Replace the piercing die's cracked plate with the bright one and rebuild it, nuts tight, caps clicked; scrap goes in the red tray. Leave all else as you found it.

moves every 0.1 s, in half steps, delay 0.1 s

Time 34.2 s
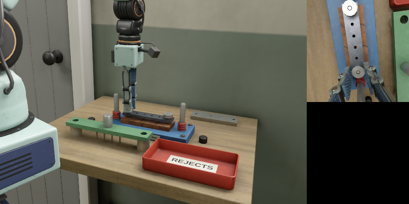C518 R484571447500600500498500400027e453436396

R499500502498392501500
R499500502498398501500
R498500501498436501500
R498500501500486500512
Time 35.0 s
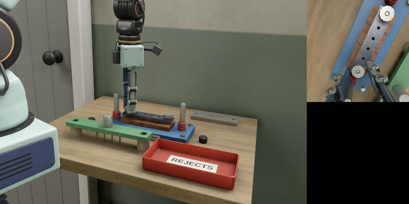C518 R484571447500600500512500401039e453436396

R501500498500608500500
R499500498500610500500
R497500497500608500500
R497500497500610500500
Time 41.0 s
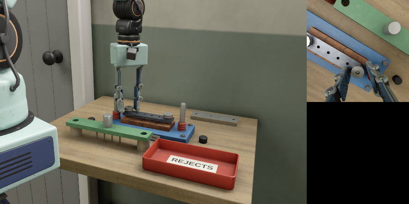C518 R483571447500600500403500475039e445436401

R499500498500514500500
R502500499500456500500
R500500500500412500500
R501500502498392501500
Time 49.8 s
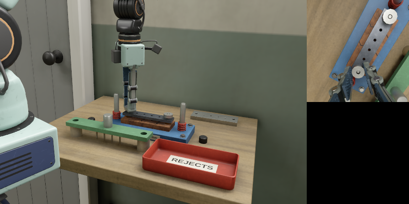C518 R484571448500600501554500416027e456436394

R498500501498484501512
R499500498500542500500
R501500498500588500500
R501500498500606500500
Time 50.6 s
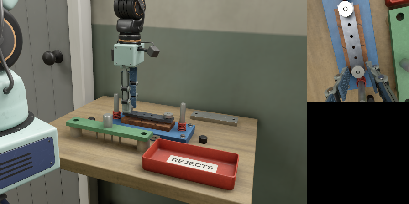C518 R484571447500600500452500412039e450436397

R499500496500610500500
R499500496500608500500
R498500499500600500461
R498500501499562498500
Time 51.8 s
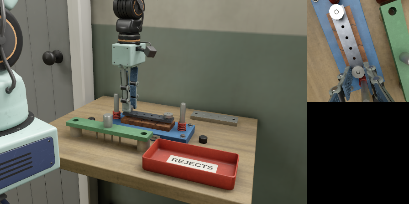C518 R484571447501600500477500403026e451436397

R499500502498392501500
R499500502498392501500
R499500502500398500500
R501500502500438500500
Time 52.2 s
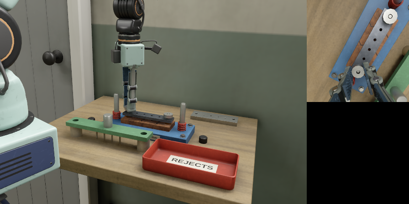C518 R484571447500600500555500416025e456436394

R500500500500486500514
R502500499500542500500
R501500498500588500500e490500507
R499500498500606500500
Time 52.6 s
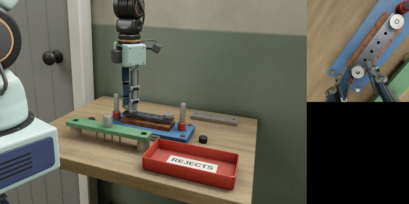C518 R484571447500600500533500405039e455436395

R499500498500610500500
R499500498500610500500
R499500496502608499500
R499500496502608499500
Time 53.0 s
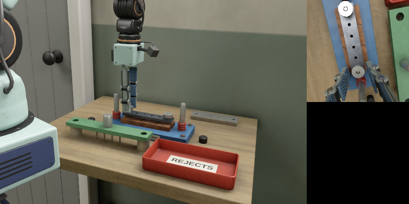C518 R484571447500600500452500412039e450436397

R498500499500610500500
R498500499500610500500
R498500499500600500461
R498500499500562500500
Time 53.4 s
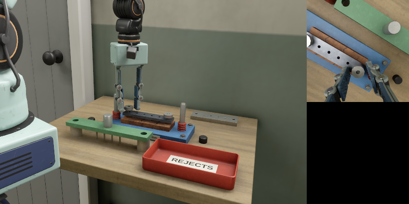C518 R483571446500600500403500475039e445436400

R500500500
hold
R499498498500500500500
hold
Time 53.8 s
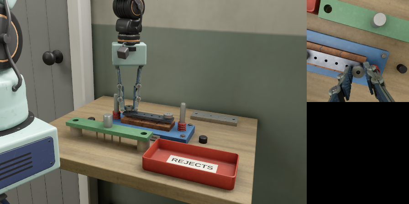C518 R483571446500600500401500485027e444436401

hold
hold
hold
R500498500500452500500
R502498499500406500500
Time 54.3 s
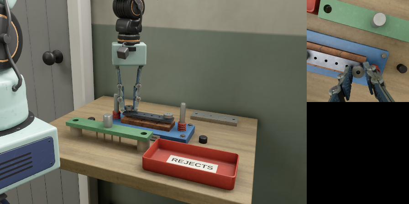C518 R483571446500600500404500471027e445436400

R502498499500390500500
R501500502500392500500
R501500502498390501500
R501500502498388501500
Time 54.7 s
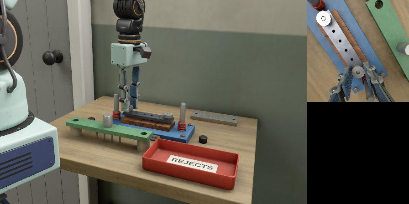C518 R484571447500600500457500410027e450436397

R501500502500390500500
R499500502498392501500
R499500502498390501500
R499500502498398501500
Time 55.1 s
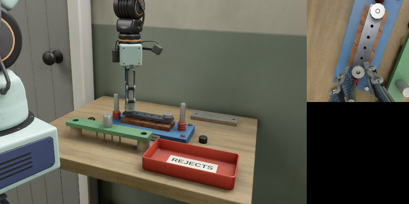C518 R484570447500600500538500408027e455436395

R498500501498438501500
R498500501500486500512
R499500498500542500500
R499500498500588500500
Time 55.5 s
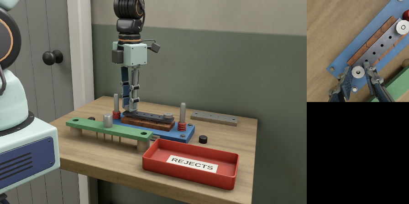C518 R483571447500600500551500414035e456436394

R501500498500606500500
R501500498500610500500
R501500498500610500500
R499500498500610500500e482500510
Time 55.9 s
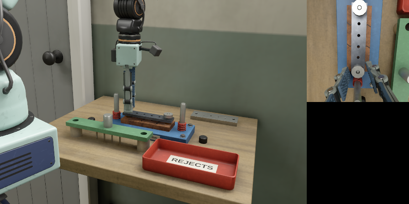C518 R484571447500600500470500404039e451436397

R499500496500608500500
R499500496500608500500
R498500499500608500500
R496500499500602500461
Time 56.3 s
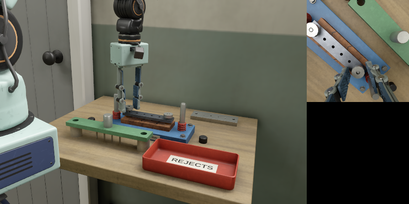C518 R483570446499600500410500457039e446436400

R498500499499562498500
R500498500499514498500
R502498499500458500500
R501498502500412500500
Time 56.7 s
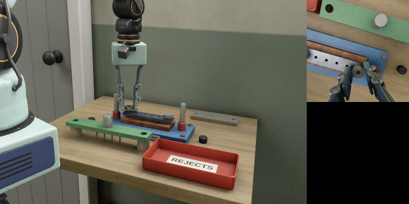C518 R483570446500600500404500471027e445436400

R501498502500392500500
R501498502500390500500
R501500502498390501500
R499500502498390501500
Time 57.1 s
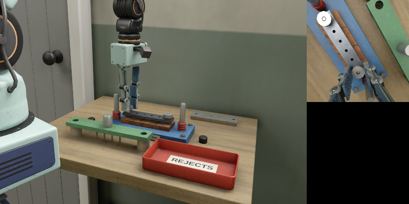C518 R484570447500600500457500410026e450436397

R499500502501390502500
R499500502501390502500
R501500502500390500500
R499500502498398501500
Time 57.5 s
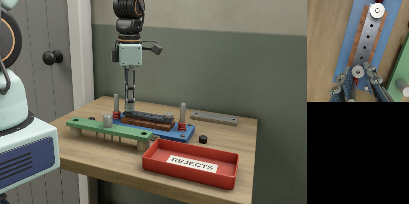C518 R484570447500600500538500408025e455436395

R501500502498438501500
R500500500500484500514
R500500500500542500500
R501500498500588500500
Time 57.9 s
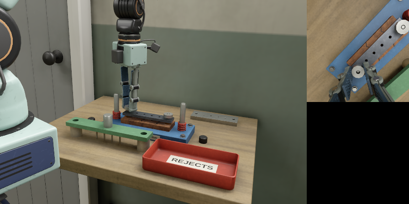C518 R484570447500600500550501414035e456436394

R501500498500606500500
R499500498500610500500e482500510
R499500498500608500500
R499500496500608500500
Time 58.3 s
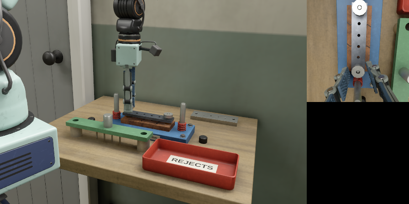C518 R484570447500600500471500404039e451436397

R497500497500608500500
R499500498500608500500
R499500498500608500500
R498500499500600500461
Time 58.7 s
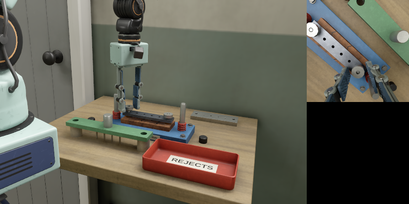C518 R483570446500600500409500458039e446436399

R498500499500562500500
R500498500500516500500
R500498500500458500500
R500498500499412498500
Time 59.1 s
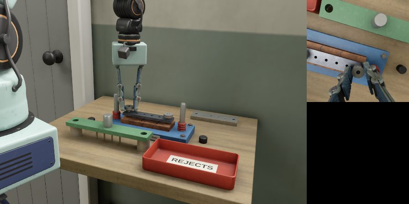C518 R483570446500600500405500470027e445436400

R502498499500394500500
R501498502500388500500
R501500502500390500500
R501500502498392501500
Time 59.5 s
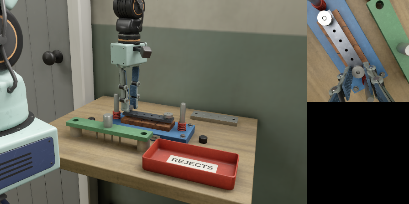C518 R484570447500600500457500410027e450436397

R499500502498390501500
R499500502498392501500
R499500502498390501500
R499500502498398501500
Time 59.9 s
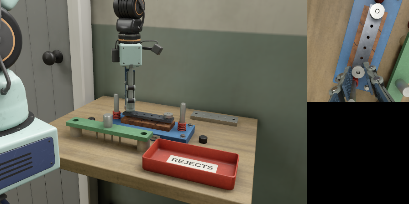C518 R484570447500600500538500408027e455436394

R498500501498436501500
R498500501498486501512
R499500498500542500500
R501500498500588500500
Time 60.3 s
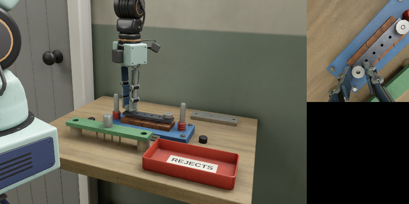C518 R484570447500600500550500413036e456436394

R501500498500606500500
R499500498500608500500e482498510
R499498498500608500500
R501500498500610500500
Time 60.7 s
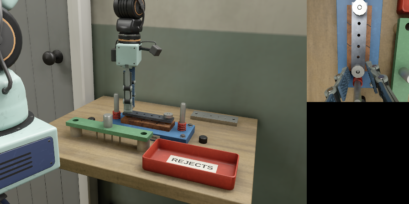C518 R484570447500600500471500404039e451436397

R499500498500610500500
R497500497500610500500
R497500497500608500500
R498500499499600498461
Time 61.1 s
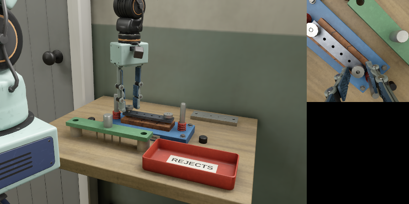C518 R483570446499600500410500457039e446436399

R498500499499564498500
R498500501500522500500
hold
hold
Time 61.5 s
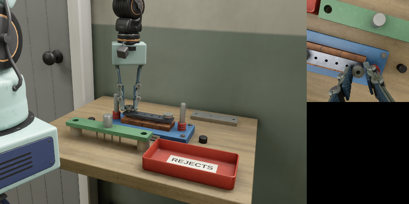C518 R483570446500600500401500485027e444436401

hold
R500500500500452500500
R502500499500406500500
R502500501500392500500
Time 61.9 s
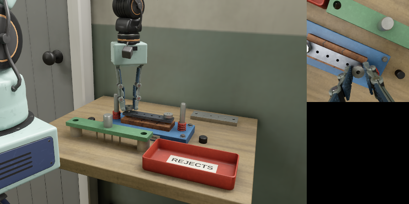C518 R483570446500600500412500452026e446436399

R501500502498392501500
R501500502498392501500
R501500502500390500500
R501500502501390502500
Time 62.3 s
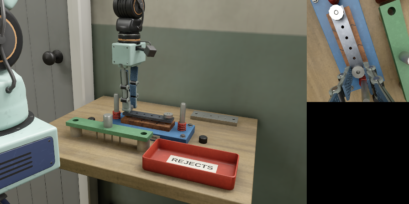C518 R484570447501600500477500403026e451436397

R499500502498390501500
R499500502498390501500
R499500502500400500500
R498496501500438500500
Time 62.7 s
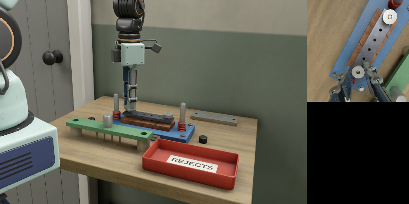C518 R484570448500600500555500416026e456436394

R500494500500478500500
R500496500
hold
hold
R500492500
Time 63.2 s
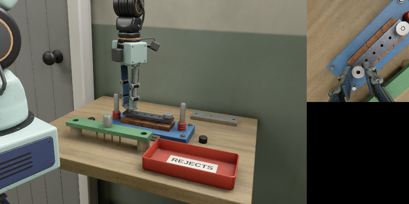C518 R484569447500600500563500422026e456436393

R500486500
R500480500
R500472500500502500500
R498458501500510500500
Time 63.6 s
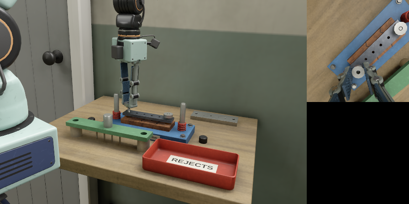C518 R484566447500600500562500422026e454434391

R494442500500520500500
R484426496500528500500
R475414495500532500500
R460414493498532501500
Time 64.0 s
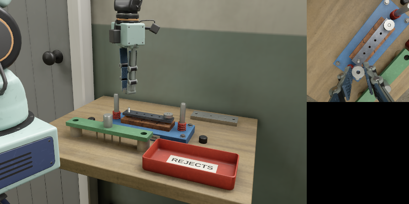C518 R481552447500600501548500412026e446429382

R447420491498532501500
R432440489501530502500
R418464485501530502500
R412496485498532501500
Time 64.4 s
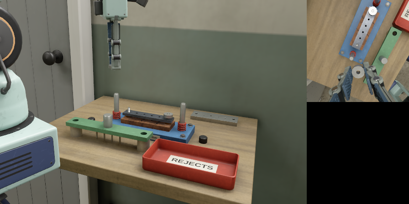C518 R468536445500600501526501403026e437425371

R414528486498532501500
R423554488501532502500
R436568488501532502500
R447580491501532502500
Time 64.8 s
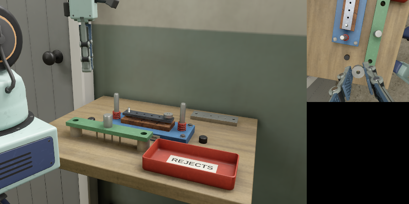C518 R450544442501600500502500400026e434425371

R454586493501532502500
R463590494502532501500
R472592496502530501500
R482584497501528502500
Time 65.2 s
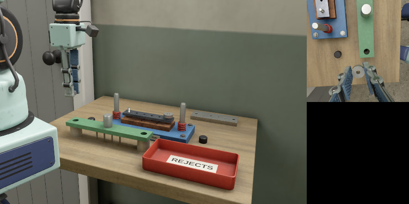C518 R441563440500600500477500403026e437428384

R491574497500524500500e517524562
R496558499502514499500
R498544501
R500534500
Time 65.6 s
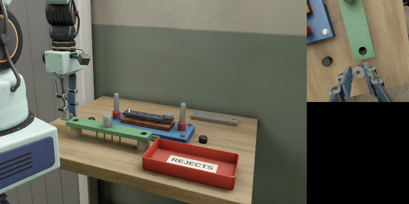C518 R439578440500600500464500407026e440433396

R500528500
R500524500
R499520498
R499510498
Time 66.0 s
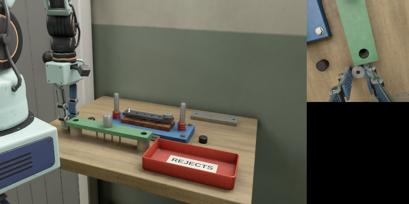C518 R439585440500600500464500407026e440436401

R500502500
hold
hold
R500502500500500500516
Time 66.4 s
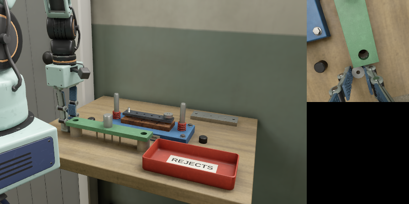C518 R439585440500600500464500407026e440436401

hold
hold
hold
hold
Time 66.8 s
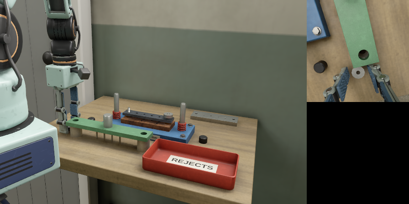C518 R439585440500600500464500407042e440436401

hold
R501492502
R501480502
R502464501500506500497
R507446502500514500500
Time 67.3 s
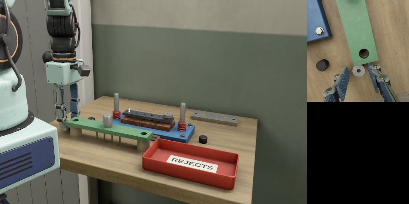C518 R439581440500600500462500407042e439434397

R519432507500520500500
R533422511498526501500
R547420517498528501500
R558424520500528500500
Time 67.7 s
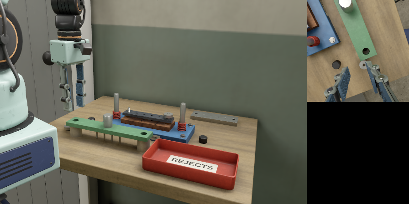C518 R446564442500600500446500416039e438429384

R568432519500530500500
R580444518499530498500
R588456515498528499500
R593468510498528501500
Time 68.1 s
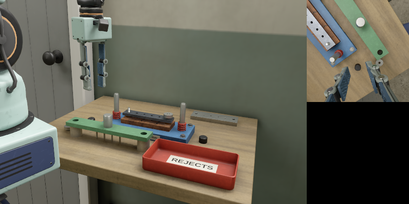C518 R462551446500600500429500430039e440428381

R597482504500528500500
R598494498499528498500
R598506491499530498500
R596518486501528498500
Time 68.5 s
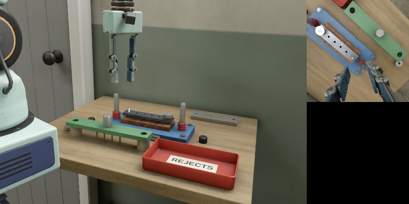C518 R484549446499600499415499447039e446430385

R594530480501528498500
R587538478499528498500
R580544476500528500500
R567544473502528499500
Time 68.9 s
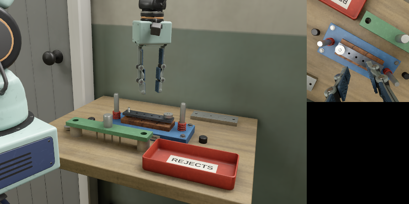C518 R503558441499600500406499467039e456434391

R551538476501526498500
R532532482499524498500
R520522490499518498500
hold
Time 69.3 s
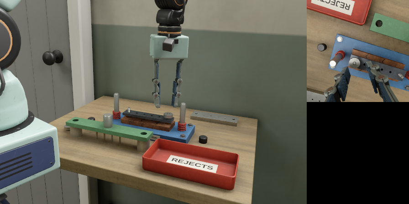C518 R512565437500600500401499484039e461438394

hold
hold
R500500500
R500502500
R503514497
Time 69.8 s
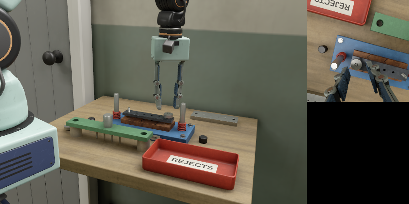C518 R512565437500600500401500485039e461438394

R505526496
R503528497
R499522498
R500514500
